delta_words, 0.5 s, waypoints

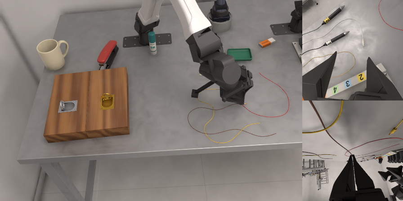R 213 753 596, 74 67 -6, 11 -3 99, 3. L 530 671 713, -10 83 -55, -75 30 59, 75. Camera 784, -7 77 64, 100 9 0

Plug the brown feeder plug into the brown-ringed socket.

R left 13 up 20 away 33 tipnear 16 ccw 16 tipleft 23 close 3
